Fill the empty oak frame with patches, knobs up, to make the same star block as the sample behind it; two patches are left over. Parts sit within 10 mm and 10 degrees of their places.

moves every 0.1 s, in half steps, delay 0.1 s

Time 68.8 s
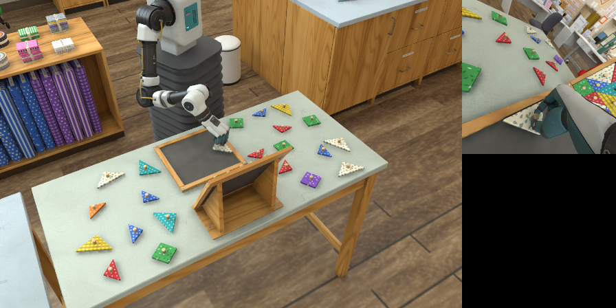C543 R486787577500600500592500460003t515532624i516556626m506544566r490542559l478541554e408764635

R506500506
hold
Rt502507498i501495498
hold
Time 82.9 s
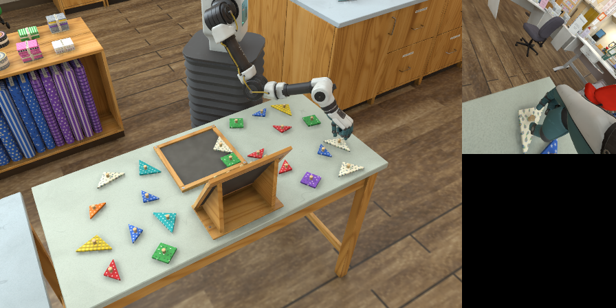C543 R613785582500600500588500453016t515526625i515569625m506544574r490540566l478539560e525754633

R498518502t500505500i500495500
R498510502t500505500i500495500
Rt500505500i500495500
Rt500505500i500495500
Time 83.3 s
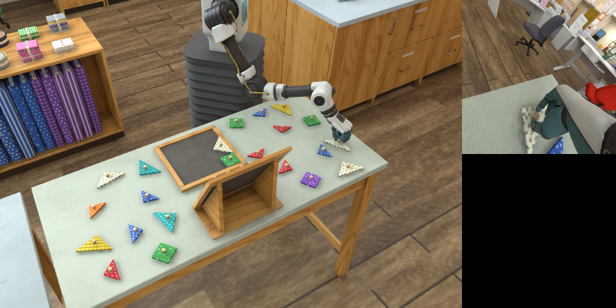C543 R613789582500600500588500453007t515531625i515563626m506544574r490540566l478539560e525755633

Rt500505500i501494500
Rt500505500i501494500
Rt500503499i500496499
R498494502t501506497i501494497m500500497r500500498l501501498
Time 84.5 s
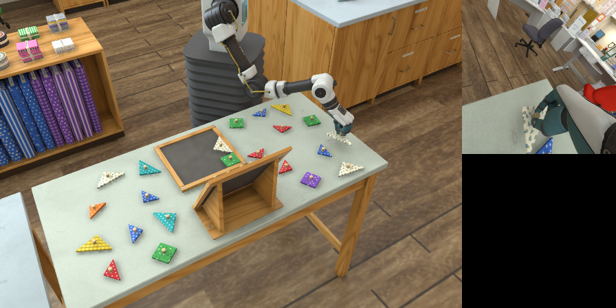C543 R613779582500600500588500453001t515535625i516559626m507544568r491540560l479539555e526753632

hold
hold
Rr500501499l500500499
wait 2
B500504494
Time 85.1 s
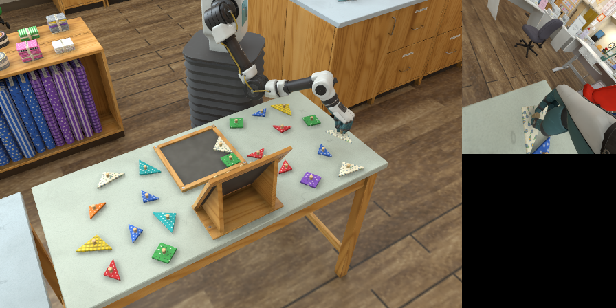C543 R613777582500600500588500453002t515535625i516559626m507544566r490541559l478540553e527753631

B500510483
B500516470
B500523459
B500529448
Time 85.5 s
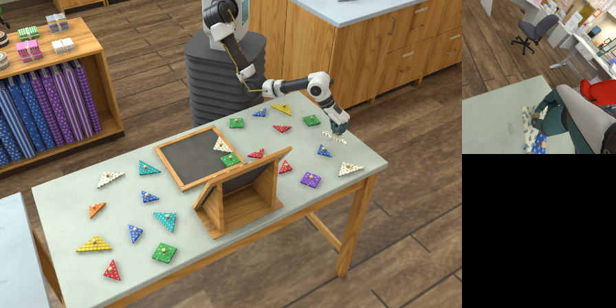C543 R607777579500600500585500447002t515535625i516559626m507544566r490541559l478540553e524753634

B500534440
B501537433
B501540428
B501542424
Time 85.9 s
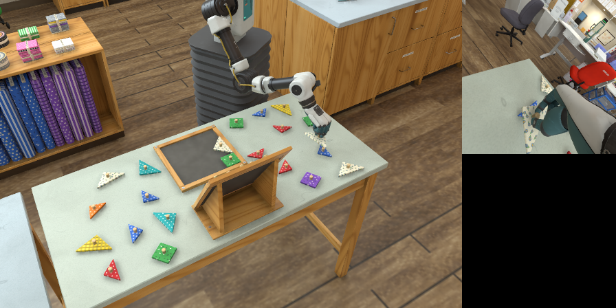C543 R586777576500600500573500432002t515535625i516559626m507544566r490541559l478540553e516753644

B501542425
B502542425
B502540428
B501537434
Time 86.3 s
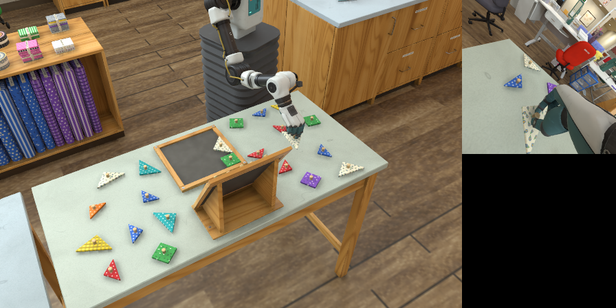C543 R560776576500600500556500417001t515535625i516559626m507544566r490541559l478540553e508753658

B500533440
B500527450
B500522461
B500516471
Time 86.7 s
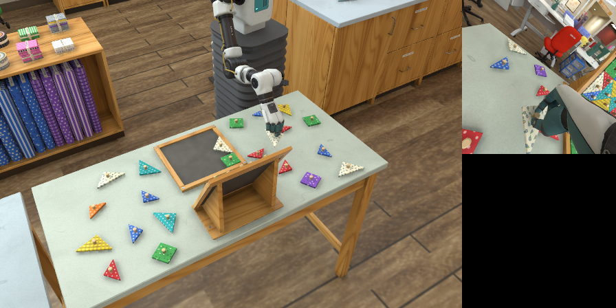C543 R542776580500600500541500409001t515535625i516559626m507544566r490541559l478540553e504753671

B500509483
hold
hold
R484494503500506500500 B500500500
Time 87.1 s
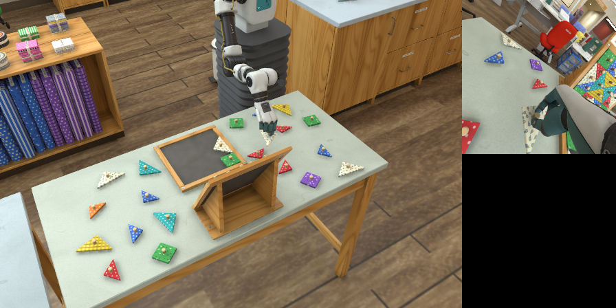C543 R538777581500600500537500407001t515535625i516559626m507544566r490541559l478540553e503753675

R466490506500516500500
R449486510500524500500
R433486511498532500500
R420488509500536500500
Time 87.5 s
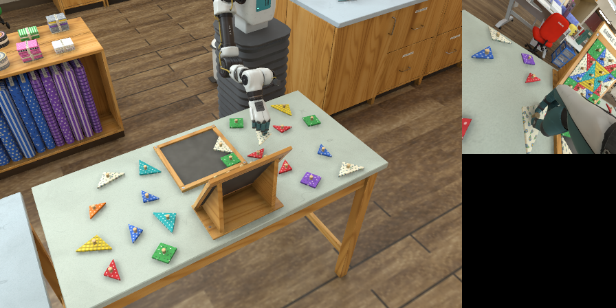C543 R529775582500600500525500403001t515535625i516559626m507544566r490541559l478540553e499754676

R414488510500538500500
R414488510500538502500
R414490510500538502500
R416490510500538500500
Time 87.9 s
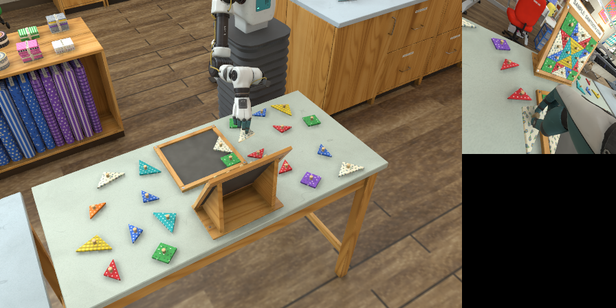C543 R511774583500600500498500400001t515535625i516559626m507544566r490541559l478540553e487755678

R416492510500538500500
R414494510500538502500
R414496510500538502500
R416498510500538500500
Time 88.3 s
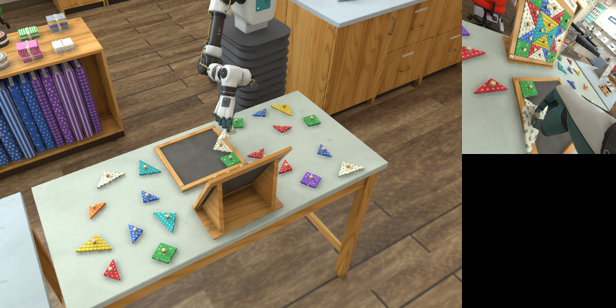C543 R494773584500600500471500404001t515535625i516559626m507544566r490541559l478540553e474753678

R414500510500540500500
R414500510500540500500
R416502510500538500500
R414504510500538502500
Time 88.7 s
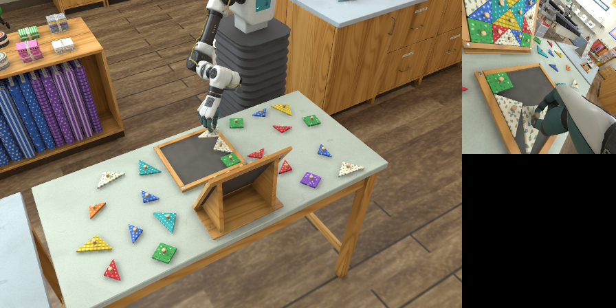C543 R476774586500600500445500416001t515535625i516559626m507544566r490541559l478540553e462749679

R414506508500538502500
R422510507500536500500
R432516509500532500500
R450522507500524500500
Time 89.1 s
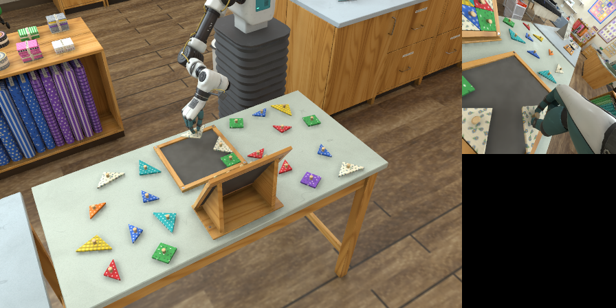C543 R458776587500600500425500434001t515535625i516559626m507544566r490541559l478540553e452744680

R468524504500514502500
R486516503500506502500
hold
R502496502500500500500
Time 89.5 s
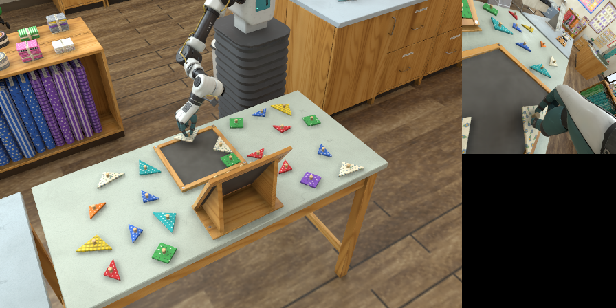C543 R452781587500600500419500441001t515535625i516559626m507544566r490541559l478540553e450743680

hold
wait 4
R504496500
hold
R502496502
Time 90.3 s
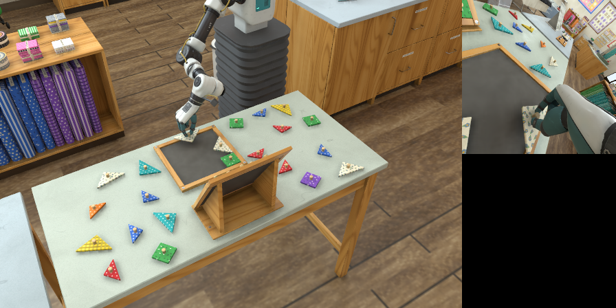C543 R452781587500600500419500441001t515535625i516559626m507544566r490541559l478540553e451743680

hold
hold
R498510502500494500500
R496522502500490500500
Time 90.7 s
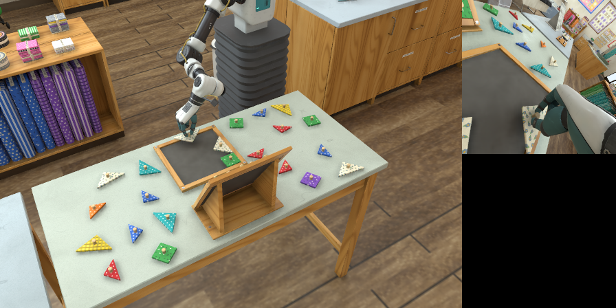C543 R452781587500600500419500441001t515535625i516559626m507544566r490541559l478540553e451743680

R496526502500492500500
R500520502
R502514502
R500506504
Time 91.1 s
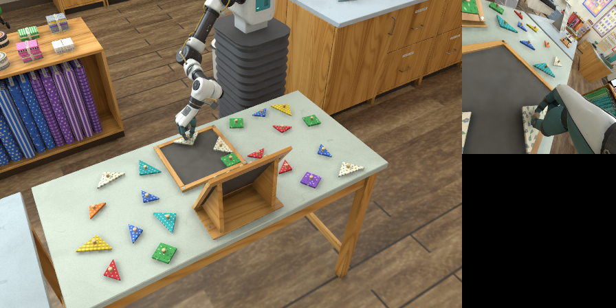C543 R452786587500600500422500437001t515535625i516559626m507544566r490541559l478540553e450744682

R498500506
R499498508
R498498506
R500500506
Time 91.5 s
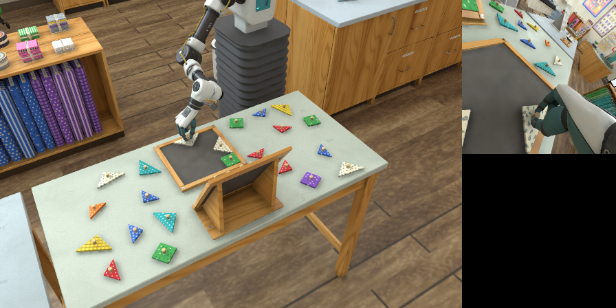C543 R451787588500600500422500437001t516535625i516559626m507544566r490541559l478540553e450744683

hold
hold
hold
R500498504t500504499i501495499
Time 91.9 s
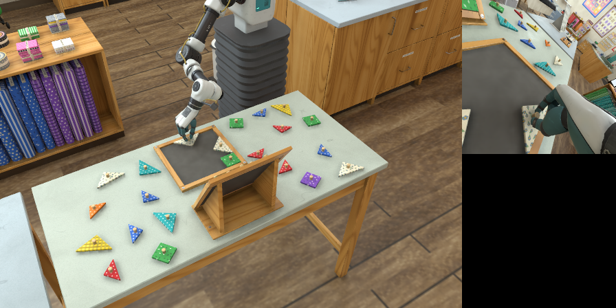C543 R451787588500600500422500437001t516535625i516559626m507544566r490541559l478540553e450744683

R500496504t499500500i500500501
Rt500498500i500502500
R500494504t500496500i499504499
R500488502t500490499i499509498m500500502r500500502l500500502
R502478502t499487500i499514499r500499504l500499504
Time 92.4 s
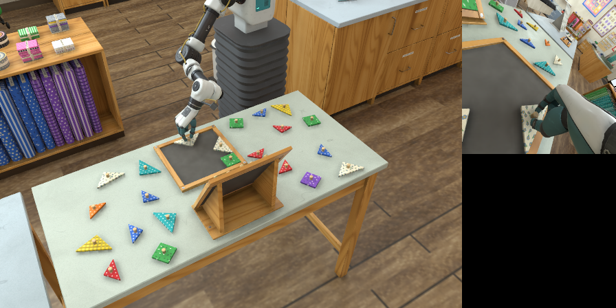C543 R451787588500600500422500437006t516532625i515562626m507544566r490541559l478540553e449744683

R506466506t499490500i500510500m500500502r500499504
R515456511i500504500m500500502r500499504l501499504
R542456525500498500500m500500505r500500502l501500502
R571462541m500500505r500500502l501500502
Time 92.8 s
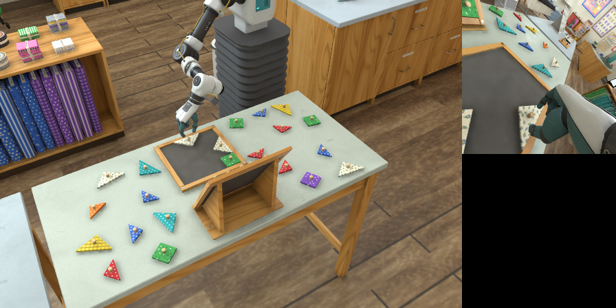C543 R453780589500600500422500437022t515521625i515573626m507544569r490540564l478539558e447742682

R590474554500498500500r500500502
R598484557500496500500
R600492557m500500501
R600496557502498500500
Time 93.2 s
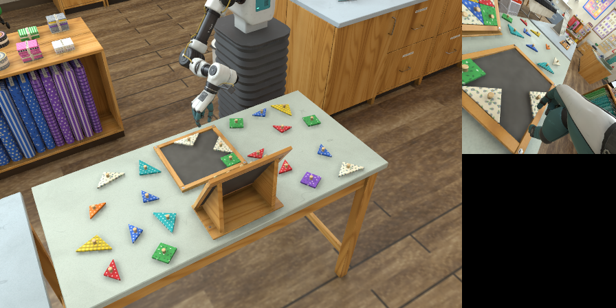C543 R471776601500600499424499435023t515521625i515573625m507544573r490540566l479539560e453749686

R600500559502498500500
R600504559
R592510554500498500500
R581514547500496500500
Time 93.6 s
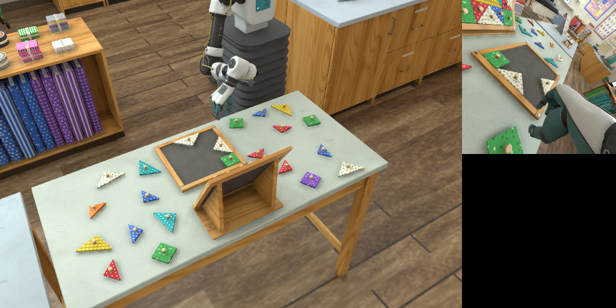C543 R492777613500600500424500434023t515521625i515573625m507544574r490540566l479539560e476762693

R561518538
R542518525
R521512513
hold
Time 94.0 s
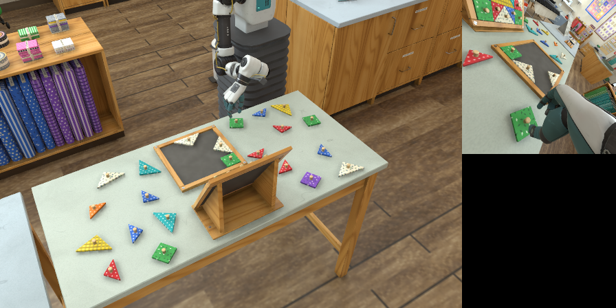C543 R503781620500600500426500433023t515521625i515573625m507544574r490540566l479539560e492767702

hold
hold
hold
R502514502t500506500i500495500
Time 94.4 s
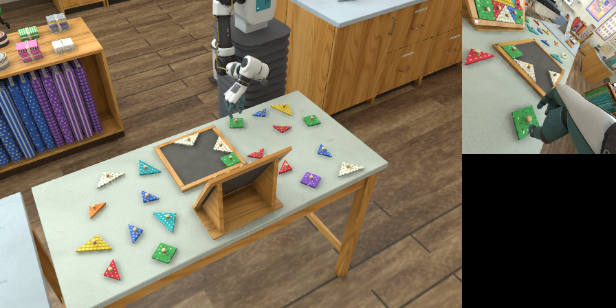C543 R503781620500600500426500433023t515521625i515573625m507544574r490540566l479539560e493767703

R502532502
R500538502t500506500i500495500
R500530502t500506500i500495500
R502520502t500505500i500495500
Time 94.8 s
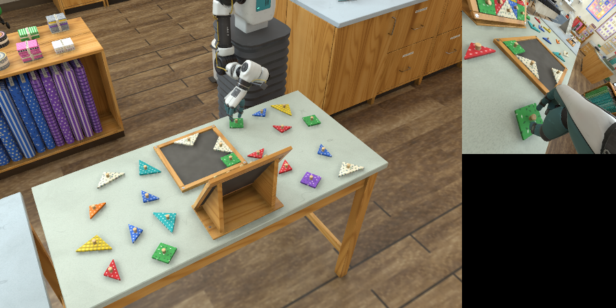C543 R503787620500600500425500433014t515527625i515568626m507544574r490540566l479539560e493768705

R502510502t500505500i500494500
Rt500505500i501494500
Rt500506500i501494500
Rt500506500i501494500
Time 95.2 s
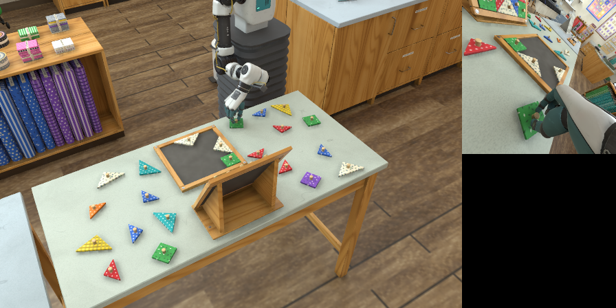C543 R503790620500600500425500433004t515533625i516561626m507544574r490540566l479539560e492768706

Rt500502499i500498499
Rt501506498i501494498m500500499r500500499l500500499
R502494500m500500497r500500497l500500497
R502490500t501507498i501493498
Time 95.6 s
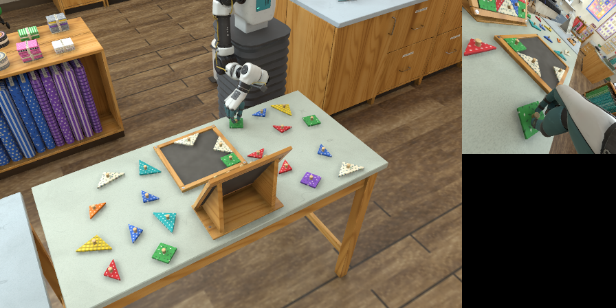C543 R503789620500600500426500433002t515535625i516559626m507544574r490540566l479539559e492768706

R502476502t500507498m500500497r500500497
R500462502m500500497r500500497l501501498
R489448493500494500500m500500497l501501498
R468438478500484500500
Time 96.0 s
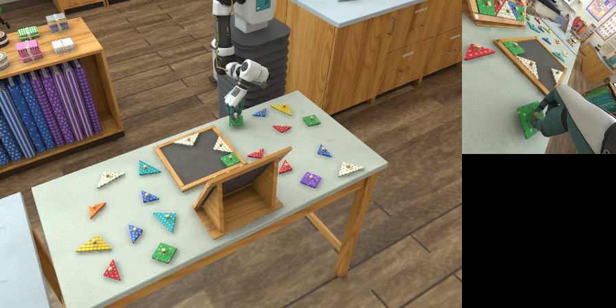C543 R503784620500600500426500433002t515535625i516559626m507544570r490540562l479540556e493768705

R447444462502474500500m500500497r500501498l500501498
R430462451500468500500
R424484445500464500500
R422494445500464500500
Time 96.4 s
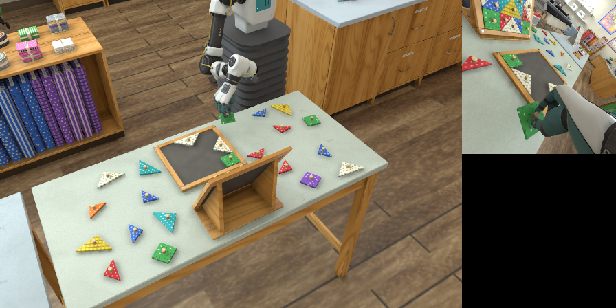C543 R491775611500600500440500420002t515535625i516559626m507544567r490541559l479541554e475763695

R426502449500466500500
R435510454500468500500
R449518463498474498500
R466526474498482498500
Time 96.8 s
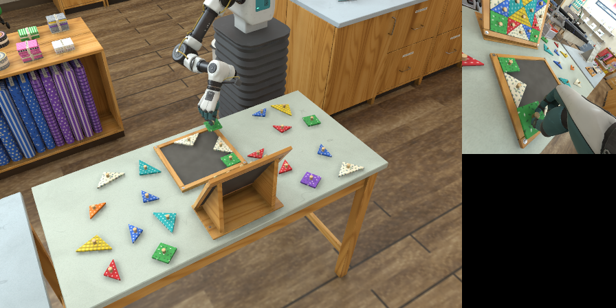C543 R476777600500600501461501408002t515535625i516559626m507544566r490541559l479541554e445745690

R483522485498490500500
R494510494
R500500500
hold
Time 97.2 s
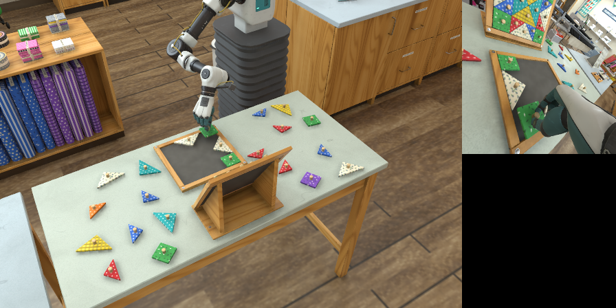C543 R473781597500600500467500406002t515535625i516559626m507544566r490541559l479541554e439740690

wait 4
R502498500
hold
R502498502
hold
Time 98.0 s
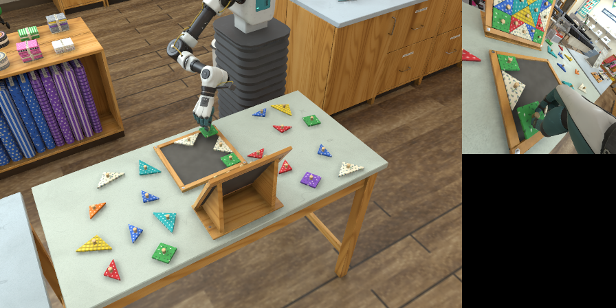C543 R473781597500600500467500406002t515535625i516559626m507544566r490541559l479541554e439740690

hold
R504510502
R504520502
R504524502
R502520502
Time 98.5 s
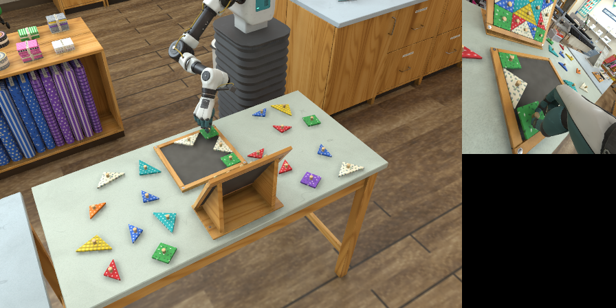C543 R473784597500600500467500406002t515535625i516559626m507544566r490541559l479541554e441742691

R502514504
R502506504
R503502508
R503500510
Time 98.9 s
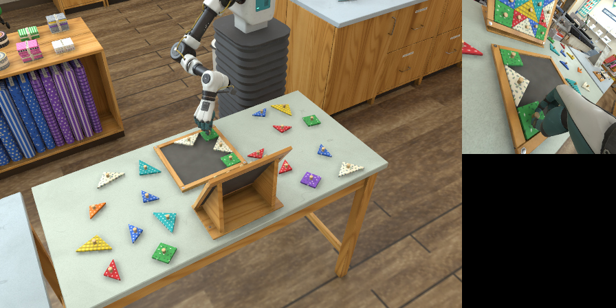C543 R473787598500600500467500406002t515535625i516559626m507544566r490541559l479541554e442745692

hold
R502498504
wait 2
Rt501503499i501496499
Rt500499500i500499500
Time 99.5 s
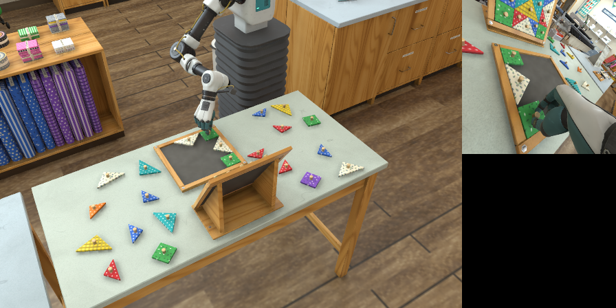C543 R473788598500600500467500406001t515536624i516560626m507544566r490541559l479541554e442744693

R502496502t500497500i500502500
R502492502t500496500i499504500
R502486502t500490500i499510499m500500502r500500502l500499501
R502480502t500488500i499513499m500501503l500500502
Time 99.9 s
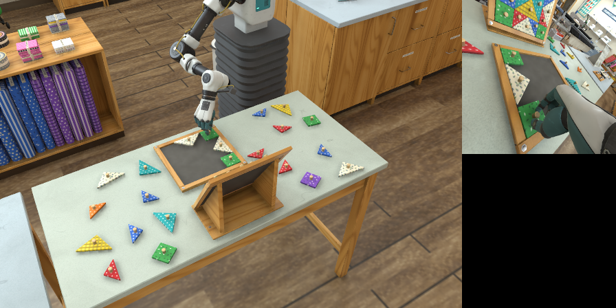C543 R473787599500600500467500406006t515533624i515563626m507544566r490541559l479541554e442744693

R506468502t500490500i500508500m499501504l500500503
R516458501500496500500i500503500m499501503r500500502l500500503
R546456505502486500500m500499504
R579462507500476500500i500499500m500499504r500500502l500500502
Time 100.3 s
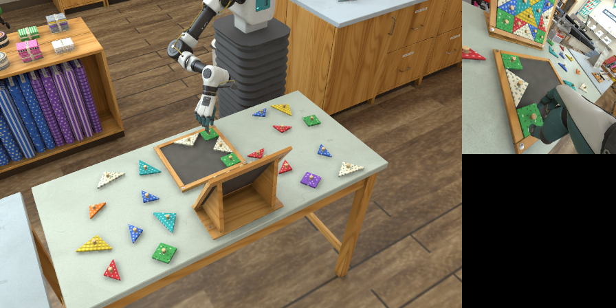C543 R475781599500600500469500405023t515522624i515573625m506545570r490541562l478540557e439741691

R603472509500468500500m500499503r500500502l500500501
R611482510500466500500
R613488510500464500500r500500502l500499501
R613490510500464500500
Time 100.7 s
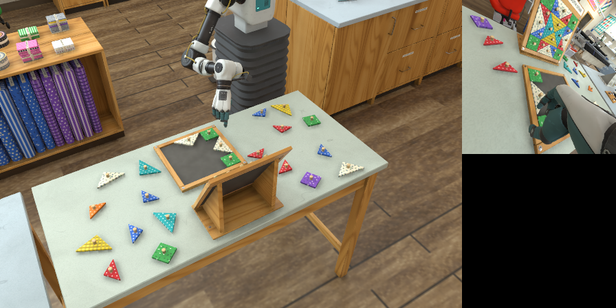C543 R496776601500600500490500400022t515521624i515573626m506544574r490541564l478540558e455752690

R613492510500464500500
R613496510500464500500r500500501l501500501
R613500512500464500500
R611502512500464500500
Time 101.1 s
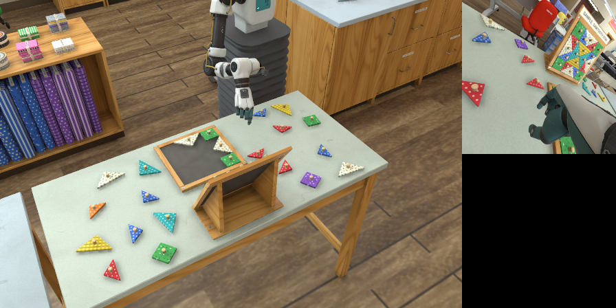C543 R519775603500600500516500401022t515521624i515573626m506544574r490541566l479539559e480762691

R611504512500466500500
R609506513500466498500
R603510511500468498500
R589512510498472500500
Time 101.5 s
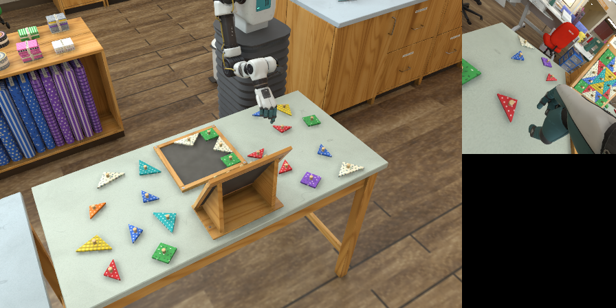C543 R542777606500600501540501409022t515521624i515573626m506544574r490541566l479540560e503763693

R567516507498478500500
R545516507500486500500
R522510504500492498500
hold
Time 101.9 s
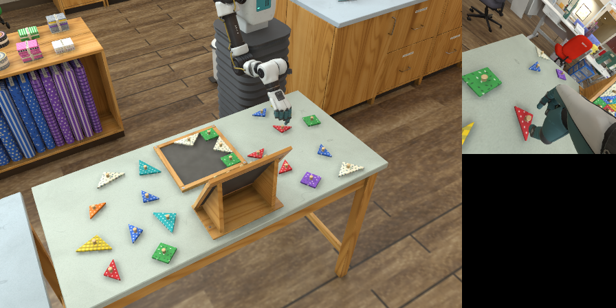C543 R554781607500600501553501415022t515521624i515573626m506544574r490541566l479540560e514762695

hold
hold
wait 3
R500496504
R498496504
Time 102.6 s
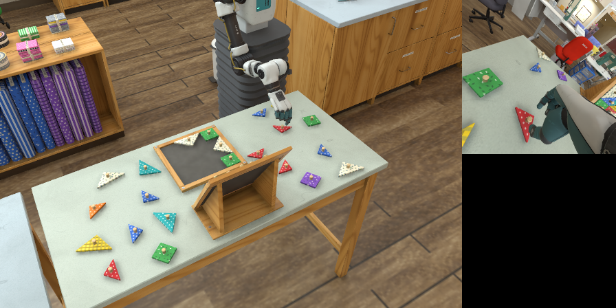C543 R555781607500600500553500415022t515521624i515573626m506544574r490541566l479540560e514762695

hold
hold
hold
R502514502t500505500i500495500
R502532502
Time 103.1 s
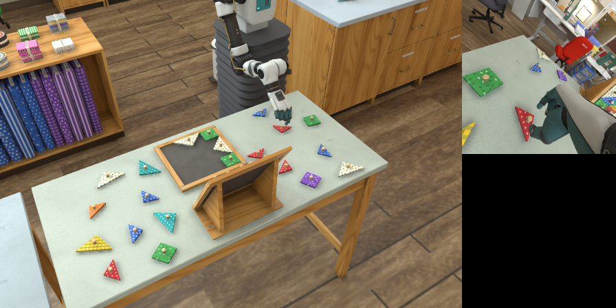C543 R554781607500600500553500415022t515521624i515573626m506544574r490541566l479540560e514762695

R502538504t500505500i500494500
R502530502t500504500i500494500
R500520502t500504500i500494500
R500510502t500504500i500494500
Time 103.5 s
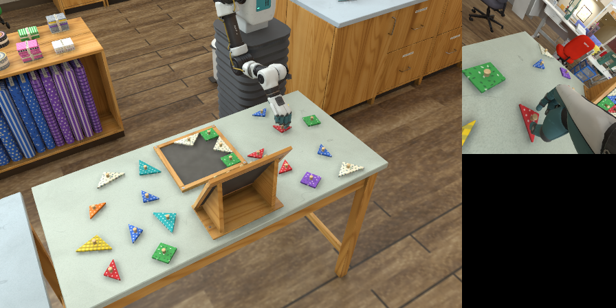C543 R555788607500600500553500415014t515527624i515567626m506544574r490541566l479540560e513763697

Rt500504500i500494500
Rt500504500i501494500
Rt500505500i501494500
Rt500505500i501494500
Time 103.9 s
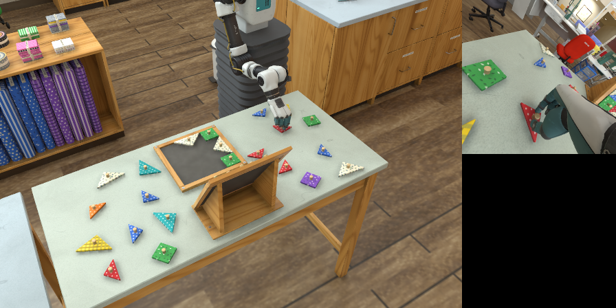C543 R555790607500600500553500415005t515531624i516559626m506544574r490541566l479540560e512763698

Rt500502499i500496499
R502494502t501506498i501493497m500500498r500500498l500500498
R502488502m500500497r500500497
R500476502t500509498i501492498m500500497l500500497
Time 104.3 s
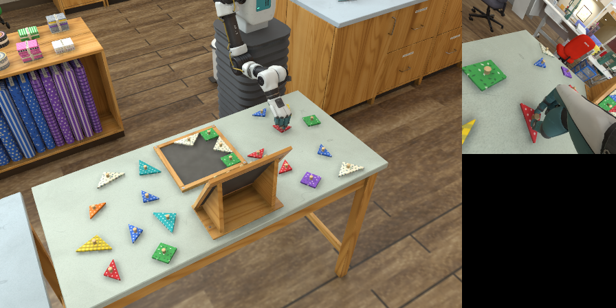C543 R555789607500600500553500415003t515532625i516557626m506544574r490541566l479540559e512763698

R498460502t500508498m500500497r500500497
R483444493500502502500m500500497r499500497l500500498
R460436477500504502500m500500497l500500498
R433442460500504500500m500500497r500501498l500501498
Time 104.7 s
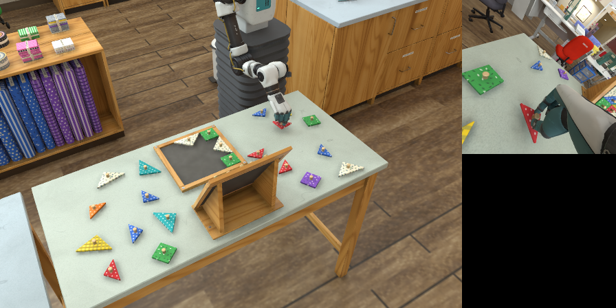C543 R554783607500600500553500415002t515533624i516557626m506544569r490541562l479540556e513762695

R412462450500504500500
R404478446500506500500
R402484445500506500500
R402488445500506500500
